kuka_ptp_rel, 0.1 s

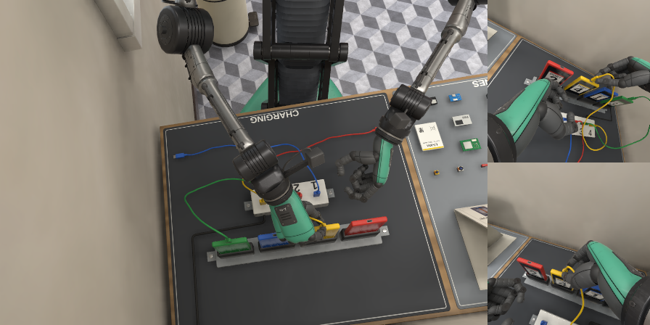R joints 48 7 -45 62 47 -53 29, 596 62 193, -14 47 -87, 97 22 -4, 0, tips 15 38 124, 16 55 125, 7 45 63, -10 43 56, -22 42 51. L joints 3 34 -25 105 34 -37 90, 490 103 157, 27 -86 -43, -81 -45 39, 13, tips 17 -27 107, 17 -67 108, 7 -43 74, -10 -40 66, -21 -39 60. Torso joints 390. Base. Camera 771 2 1021, -34 -13 -93, -10 99 -10

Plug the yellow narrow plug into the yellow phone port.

R: PTP_REL {A1 -0.02, A2 -0.02, A3 -0.31, A4 0.22, A5 -0.94, A6 -0.12, A7 0.78}
R: SET_thumb({thumb_x 0.0, thumb_y 4.1, thumb_z -2.0})
R: SET_index({index_x 1.0, index_y -4.0, index_z -3.0})
L: GRIP(13.3)
